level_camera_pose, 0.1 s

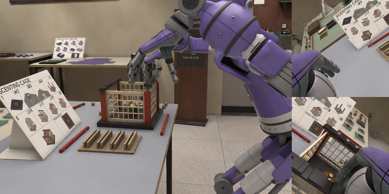R 24 265 1379, -1 100 2, -98 -2 20, 21, tips 15 29 124, 24 65 125, 6 65 125, -10 41 61. L 20 155 800, 0 100 0, 99 0 -16, 96, tips 15 12 123, 21 -106 124, 4 -106 125, -13 -107 122. Base. Camera 481, -1 25 97, 100 2 0
R506566595499600502402498520021t500500500i500500500m500500500r500500500 L505539450500600500599500484096t500500500i500500500m500500500r500500500 B500500500

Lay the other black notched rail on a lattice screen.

R506567595499600502402498521006t500504499i500499499m500498499
